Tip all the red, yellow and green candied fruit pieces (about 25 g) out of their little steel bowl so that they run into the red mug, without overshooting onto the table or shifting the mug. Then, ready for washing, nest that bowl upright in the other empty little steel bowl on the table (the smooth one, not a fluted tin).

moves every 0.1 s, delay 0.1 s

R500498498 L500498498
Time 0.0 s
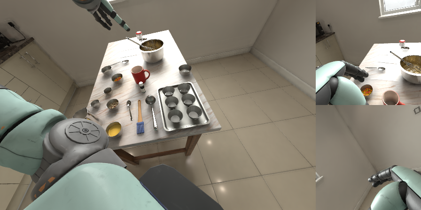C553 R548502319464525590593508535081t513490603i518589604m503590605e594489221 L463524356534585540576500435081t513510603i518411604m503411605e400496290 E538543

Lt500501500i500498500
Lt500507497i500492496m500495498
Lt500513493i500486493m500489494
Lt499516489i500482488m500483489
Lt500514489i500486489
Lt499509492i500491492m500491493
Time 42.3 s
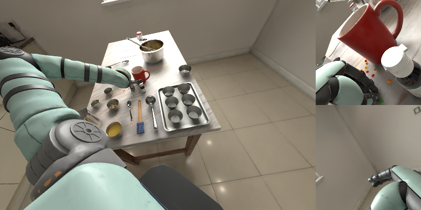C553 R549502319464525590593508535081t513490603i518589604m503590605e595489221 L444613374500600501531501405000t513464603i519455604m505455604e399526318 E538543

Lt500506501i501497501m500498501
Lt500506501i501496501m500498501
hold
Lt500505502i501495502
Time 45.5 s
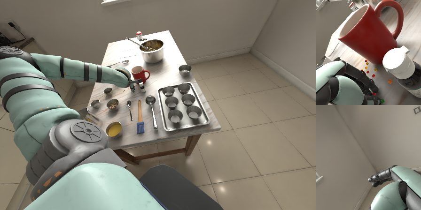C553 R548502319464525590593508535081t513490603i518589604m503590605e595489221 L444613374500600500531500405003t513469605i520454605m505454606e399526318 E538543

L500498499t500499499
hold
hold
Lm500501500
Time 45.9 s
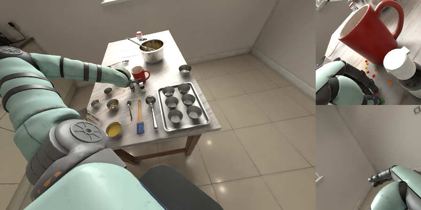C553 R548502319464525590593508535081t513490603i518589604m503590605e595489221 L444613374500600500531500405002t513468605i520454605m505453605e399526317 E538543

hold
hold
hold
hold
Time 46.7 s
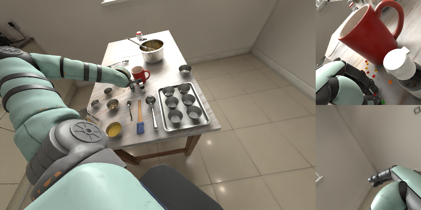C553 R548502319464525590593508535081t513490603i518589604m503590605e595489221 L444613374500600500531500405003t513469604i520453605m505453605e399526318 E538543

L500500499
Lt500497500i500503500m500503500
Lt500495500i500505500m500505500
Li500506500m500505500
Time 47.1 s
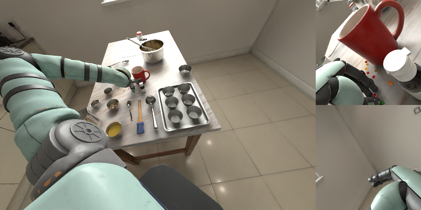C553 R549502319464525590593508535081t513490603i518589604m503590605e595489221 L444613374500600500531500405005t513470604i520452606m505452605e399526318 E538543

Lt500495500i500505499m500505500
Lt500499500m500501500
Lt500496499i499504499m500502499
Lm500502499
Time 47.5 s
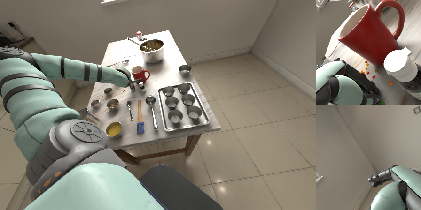C553 R549502319464525590593508535081t513490603i518589604m503590605e595489221 L444613374500600500531500405000t513466605i520458605m505457605e399526318 E538543

hold
Lt501496499i499503499
Lm500502499
hold
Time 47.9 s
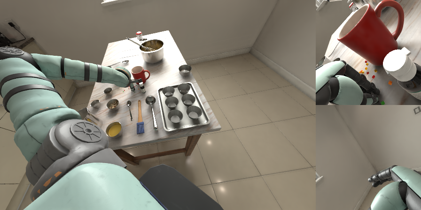C553 R548502319464525590593508535081t513490603i518589604m503590605e595489221 L444613374500600500531500405000t513465604i520459605m506458605e399526318 E538543

hold
hold
Lm499502499
hold
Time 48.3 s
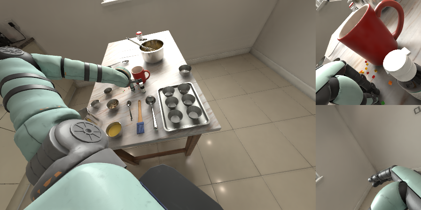C553 R548502319464525590593508535081t513490603i518589604m503590605e595489221 L444613374500600500531500405000t513465604i520459605m506458605e399526318 E538543

hold
hold
hold
hold
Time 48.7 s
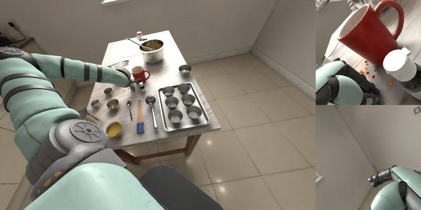C553 R548502319464525590593508535081t513490603i518589604m503590605e595489221 L444613374500600500531500405000t513465604i520459605m505458605e399526318 E538543

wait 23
L499498499
L499496499
L500493499
L501491498
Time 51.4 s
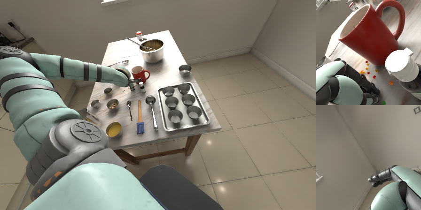C553 R548502319464525590593508535081t513490603i518589604m503590605e595489221 L444612374500600500531500405000t513465604i520459605m505458605e399525317 E538543

L500489498
L500488499
L500488499
L500489499
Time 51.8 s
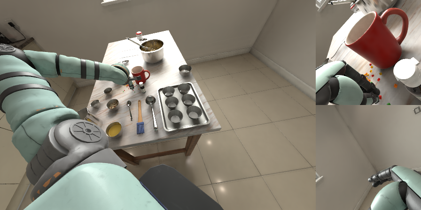C553 R549502319464525590593508535081t513490603i518589604m503590605e595489221 L444608374500600500531500405000t513465604i520459605m505458605e399524316 E538543

hold
hold
hold
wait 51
L495496502499503499500i500501500
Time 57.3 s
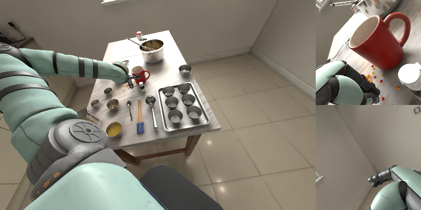C553 R549502319464525590593508535081t513490603i518589604m503590605e595489221 L444606374500600500531500405000t513465604i520459605m505458605e398522315 E538543

L489495506497506499500t500502500i500496501m500496501
L485496511495508500500t500512500i501487501m501488501
L482496516493511499500t500518500i501481500m500485500
L484498520492513499500t500516500i500483499m500484500
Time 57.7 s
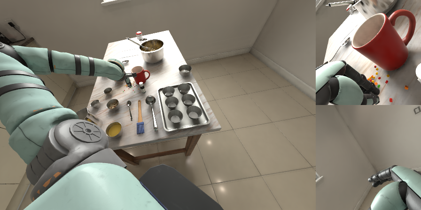C553 R548502319464525590593508535081t513490603i518589604m503590605e595489221 L439606377500600495523495403001t513468605i520455606m505454606e398520314 E538543

L488500522492513499500
L493504521493513499500m500494500
L496507518494511499500i500498500
L498509512497506499500
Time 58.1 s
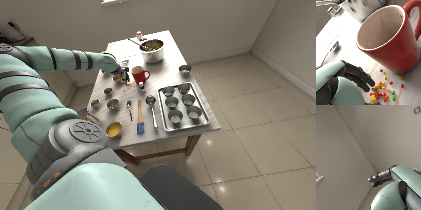C553 R549502319464525590593508535081t513490603i518589604m503590605e595489221 L434607387500598481502481402033t513483605i520438605m505438605e399526317 E538543

L499510506500502500500
L499507502
L500504499
L500501495
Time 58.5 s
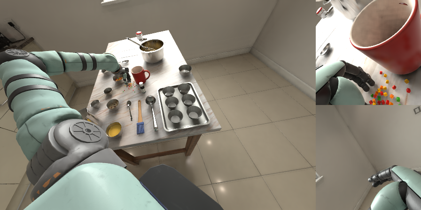C553 R549502319464525590593508535081t513490603i518589604m503590605e595489221 L433612390500598479498479402034t513484605i520438605m505437605e400529319 E538543

L500501491
L500501487
L500501483
L499501480
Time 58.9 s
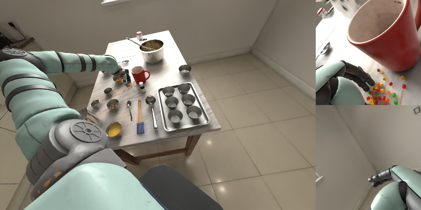C553 R549502319464525590593508535081t513490603i518589604m503590605e595489221 L433612388500598480498480402034t513484605i520437605m505437605e399527318 E538543

L500501478
L500501478
L499501479
L499501479
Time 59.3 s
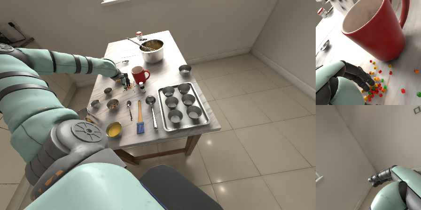C553 R549502319464525590593508535081t513490603i518589604m503590605e595489221 L433612380500598481498481402034t513484605i520437605m505437605e398522315 E538543

L500501478i499500500
L500501478
L500501478
L499501479i500501500
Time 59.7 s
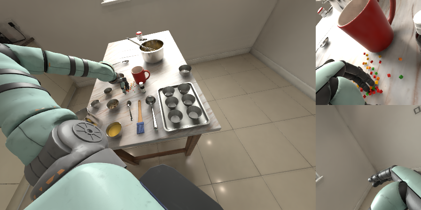C553 R549502319464525590593508535081t513490603i518589604m503590605e595489221 L433612371500598481498481402034t513484605i519437605m505437605e398515311 E538543

L499501481
L500501484
L500500488
L500500492
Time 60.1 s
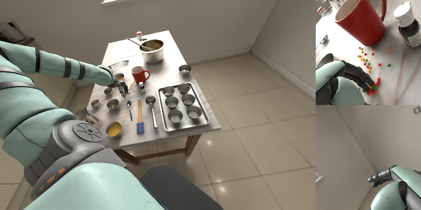C553 R549502319464525590593508535081t513490603i518589604m503590605e595489221 L433612365500598481498481402034t513484605i520437605m505437605e398513309 E538543

Li501501500
hold
hold
hold
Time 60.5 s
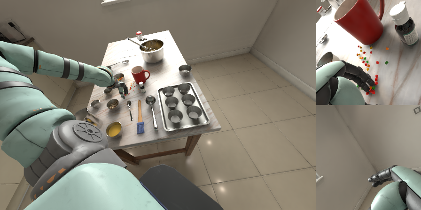C553 R549502319464525590593508535081t513490603i518589604m503590605e595489221 L433612363500598480498480402034t513484605i520438605m505438605e398512308 E538543

Li500500501
hold
hold
Li500499500
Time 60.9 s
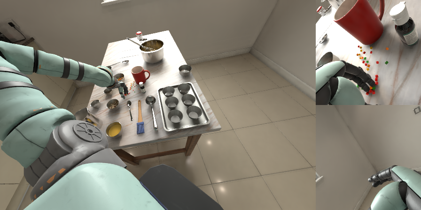C553 R549502319464525590593508535081t513490603i518589604m503590605e595489221 L433612364500598480498480402034t513484605i520438606m505437605e398512308 E538543

R500498499 L500502498
R500495498
R499491497e502498502 Li500498500e496505504
R499489498e502496503 Le494505506
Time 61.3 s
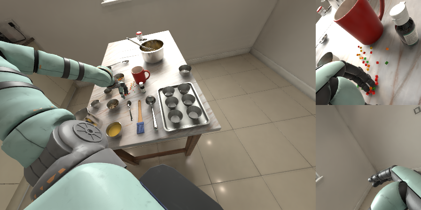C553 R548501319464525590593508535081t513490603i518589604m503590605e594489221 L433612364500598480498480402033t513484605i520439605m505438605e398512308 E538543

R499487498e501492501 L500502498e495504507
R500486498e500491500 Le495504507
R500484499e499489500 Li500497501e495504507
R500482499e499487500 L500502498e496504507
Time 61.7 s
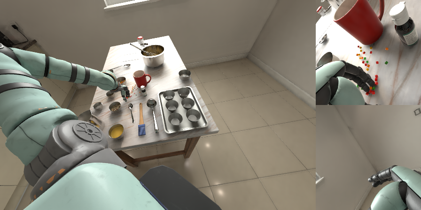C552 R551502321465525590593508535081t513490603i518589604m503590605e597492224 L435619367500598480498480402033t513484605i520438605m505438605e398519313 E538543

R500481499e499485499 Le496503507
R500480499501500500500e498483498 Le497503507
R500479499e498483498 Le498503506
R501479499e498484499 Le498503505
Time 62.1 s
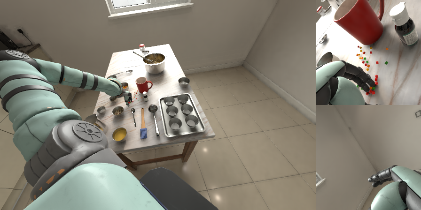C550 R554504325465525590594508535081t513490603i518589604m503590605e599495227 L439629371500598480497480402034t513484605i520438605m505437605e400529320 E538543

R501479499e498484499 Li500497500e499503504
R500479499e498484499 Le500502504
R500479500e498484499 Li501496500e501502503
R501481500e498484499 L500501498e501501503
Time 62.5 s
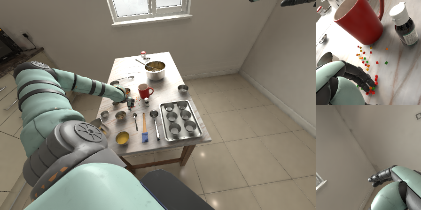C548 R557505329465524590594508534081t513490603i518589604m503590605e601498230 L443639376500598480497480402034t513484605i520438605m505438605e402539326 E538543

R501483499e499486499 Le502501502
R501484499e499488500 Le502501502
R501486499499500500500e499490500 Li500496501e502501501
R501489499e499493501 Le502501501
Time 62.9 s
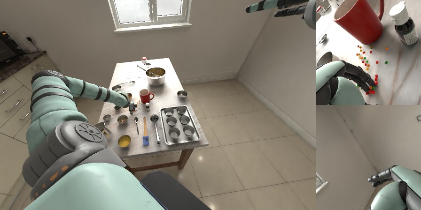C547 R561507333465525590594508534081t513490603i518589604m503590605e603500232 L446649379499598480497480402034t513484605i520438605m505438605e406549330 E538543

R500492499e500495501 L500500498e501501500
R500494500
hold
hold
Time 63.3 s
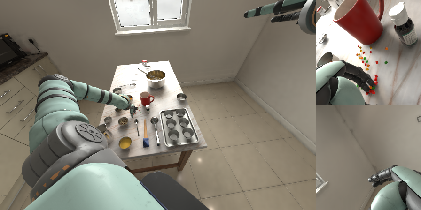C546 R561508334465525590594508534081t513490603i518589604m503590605e604502234 L447652380500598480497480402034t513484605i520437605m505437605e407552331 E538543

hold
hold
hold
hold
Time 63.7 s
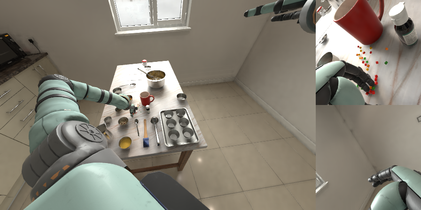C546 R561507334465525590594508534081t513490603i518589604m503590605e604502234 L446652380500598480497480402034t513484605i520438605m505437605e406551331 E538543

Li501496501 E509511
E528534
E547557
E553565
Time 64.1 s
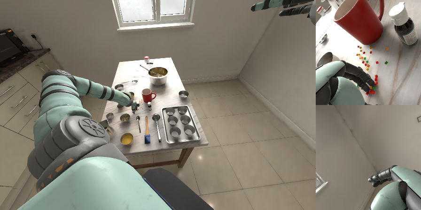C551 R568506331471525592596508528081t513490603i518589604m503590605e604501228 L456651384498598480490480402034t513484605i520438606m505437605e413550338 E542548

R500498499 E541551
hold
Li501496500
hold
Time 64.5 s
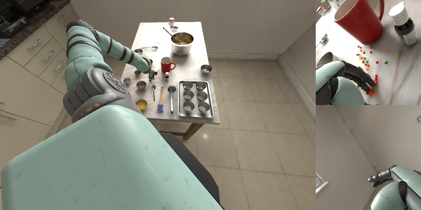C562 R584503322487525596599508511081t513490603i518589604m503590605e601498214 L482648393495598481474480405034t513484605i520438606m505437605e432548355 E551560

hold
hold
hold
hold
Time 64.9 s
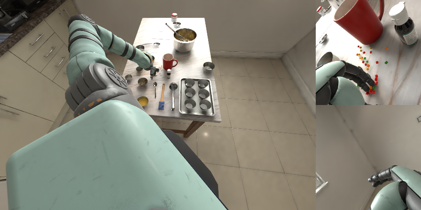C562 R584503321488525596599508511081t513490603i518589604m503590605e601498213 L483648393495598481474480406034t513484605i520437605m505437605e433548355 E552560

hold
hold
hold
hold
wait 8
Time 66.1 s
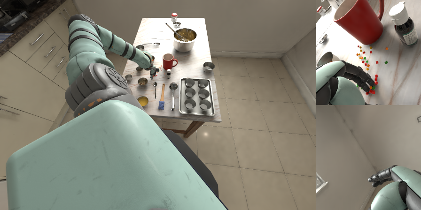C562 R584503321488525596599508511081t513490603i518589604m503590605e601498213 L483648393495598481474480406034t513484605i520437605m505437605e433548356 E552560

Li500496501
hold
hold
hold
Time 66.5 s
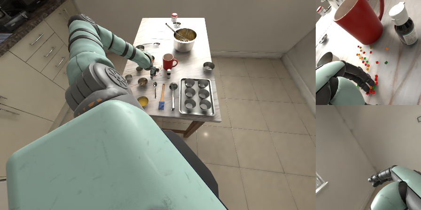C562 R584503321488525596599508511081t513490603i518589604m503590605e601498213 L483648393495598481474480406034t513484605i520437605m505437605e433548356 E552560

hold
hold
hold
hold
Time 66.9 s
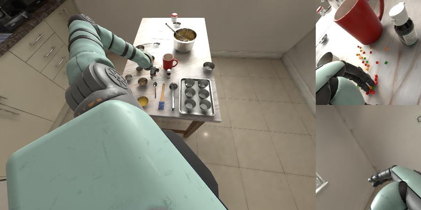C562 R584503321488525596599508511081t513490603i518589604m503590605e601498214 L483648393495598481474480406034t513484605i520437606m505437605e433548356 E552560

Li501496501
hold
hold
Li501496500
hold
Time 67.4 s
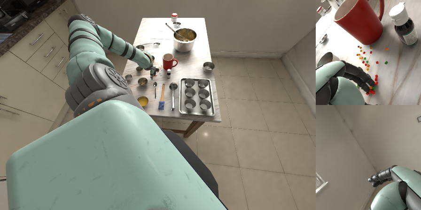C562 R584503321488525596599508511081t513490603i518589604m503590605e601498214 L483648393495598481474480406034t513484605i520438606m505437605e433548356 E552560

hold
hold
hold
hold
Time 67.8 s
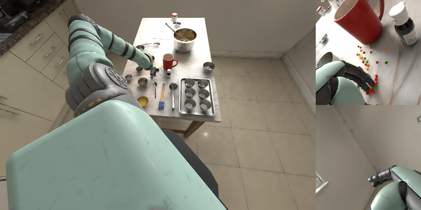C562 R584503321488525596599508511081t513490603i518589604m503590605e601498213 L483648393495598481474480406034t513484605i520437605m505437605e433548355 E552560

hold
hold
hold
hold
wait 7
